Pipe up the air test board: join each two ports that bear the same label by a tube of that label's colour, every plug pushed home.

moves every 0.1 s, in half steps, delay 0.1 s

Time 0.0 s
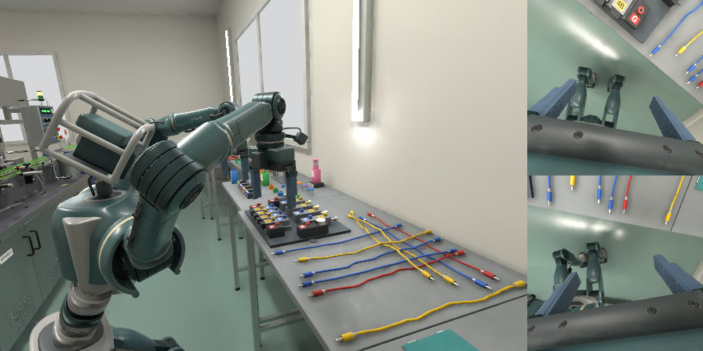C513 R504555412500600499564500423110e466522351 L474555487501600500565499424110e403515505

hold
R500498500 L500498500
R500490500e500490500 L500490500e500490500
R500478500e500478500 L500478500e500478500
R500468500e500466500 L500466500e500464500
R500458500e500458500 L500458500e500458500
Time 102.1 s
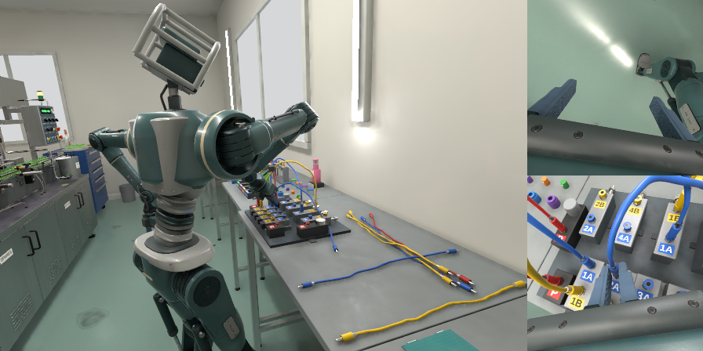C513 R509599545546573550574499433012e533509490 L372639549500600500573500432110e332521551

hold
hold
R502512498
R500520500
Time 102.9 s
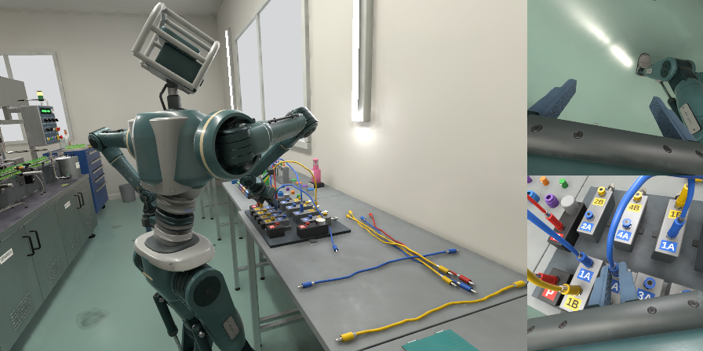C513 R509602545548571551574499432012e533513491 L372639549500600500573500432110e332521552

R502514500e506514494
R502502500e510506490
R502498500496500504500e508502492
hold
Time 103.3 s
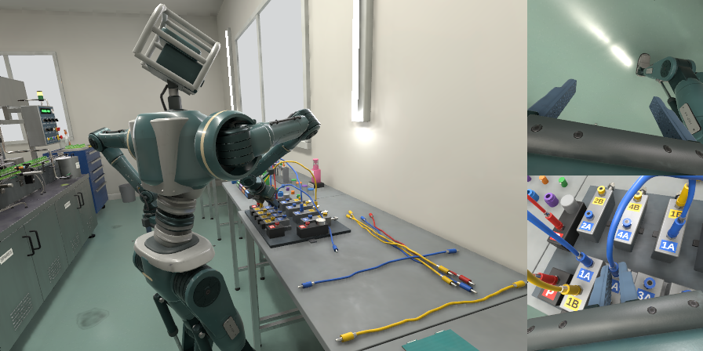C513 R509602545547573550574499433012e534514490 L372639549500600500573500432110e332521551

hold
hold
R502498500500500500511
hold
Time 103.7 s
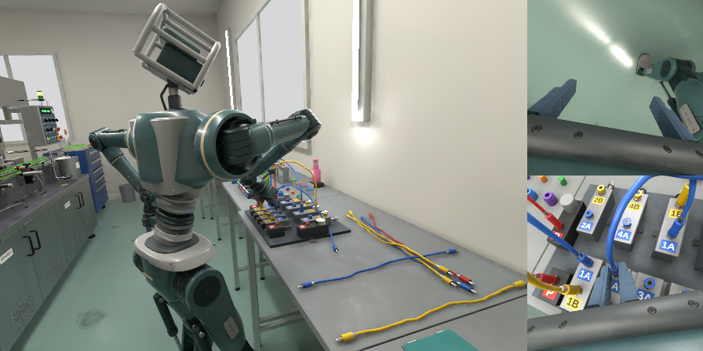C513 R509602545547573550574499433012e535515490 L372639549500600500573500432110e332521552

hold
hold
R496498496
R487476481498500502500
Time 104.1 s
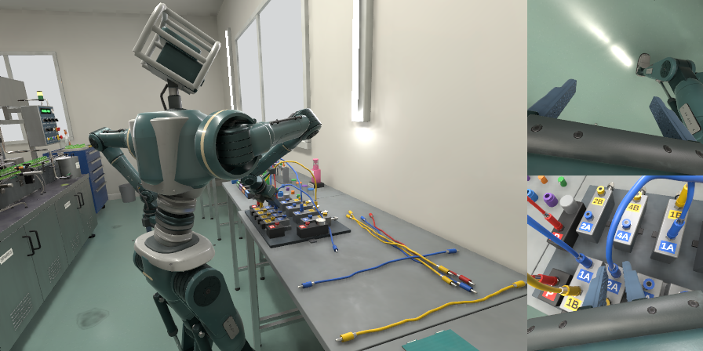C513 R509601545547573550574499433023e535514489 L372639549500600500573500432110e332521552

R480454459494500506500
R495450426481500517500e536442447
R518464395467498529503
R539482380458496536500
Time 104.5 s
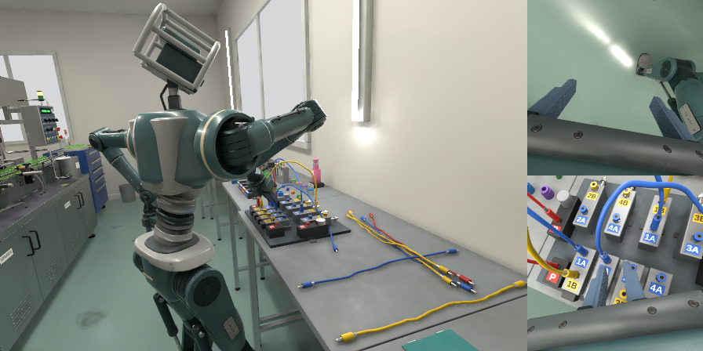C513 R508593534540581543574499433024e539508484 L372639549500600500573500432110e332521552

R549498378456496540500
R555504378456494538500
R555504376458490536500e553516342
R555502376461488534500e541542342
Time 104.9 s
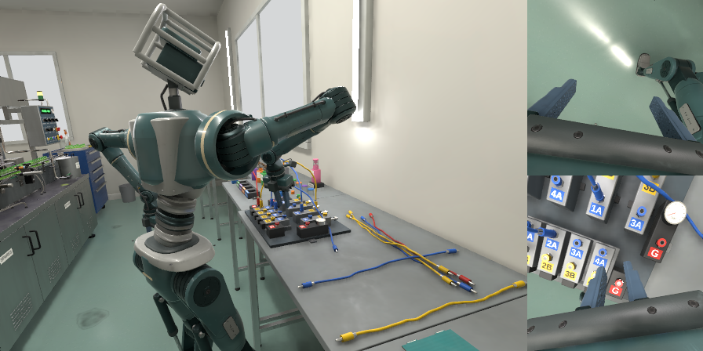C513 R518592509515597516577499436026e553501457 L372639549500600500573500432110e332521551

R557502374463488530503e522552353
R557502374463486526500e505546370
R557500372465484525500
R557496372465482523500e486532397
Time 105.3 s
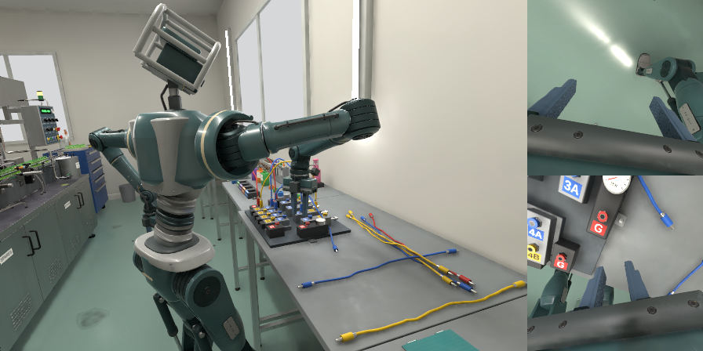C513 R529592483494599491583500444029e558509426 L372639549500600500573500432110e332521551

R557494376467480519500e482530411
R551494388471482515500e479520429
R544496406476484511500
R526496443484490505500
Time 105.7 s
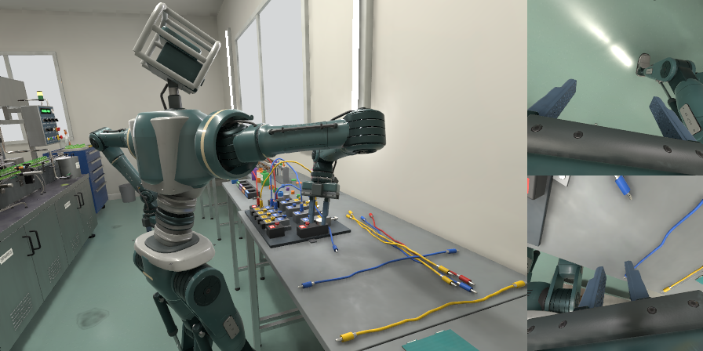C513 R540591459484594470589501455029e554515406 L372639549500600500573500432110e332521552

hold
R504500498
hold
B501500501
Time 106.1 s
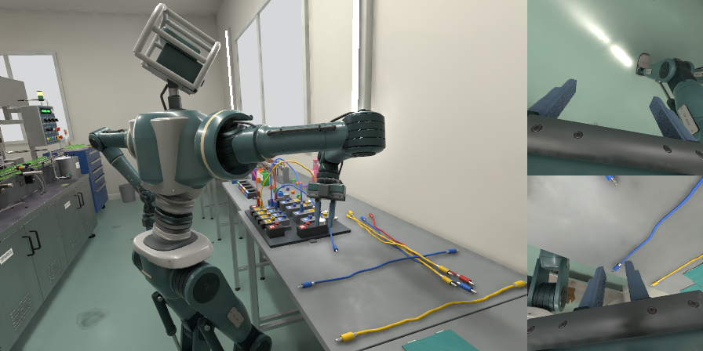C513 R542590455483592464591500458029e553516403 L372639549500600500573500432110e332521551

B506501510
B514503527
B523505545
B530507558
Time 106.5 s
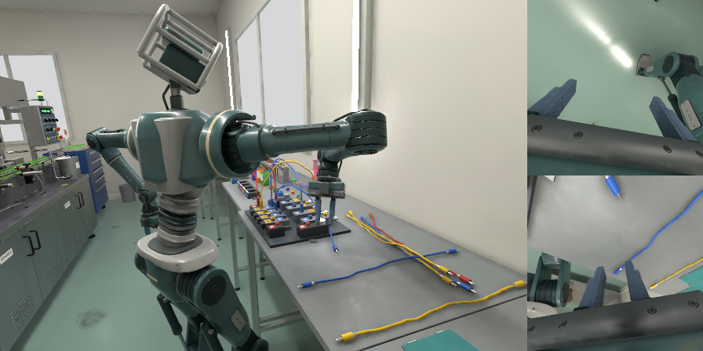C513 R544590463485592464593500462029e556516409 L370639549500600500577500436110e330521550

B533508563
B532507561
B526506550
B517504534
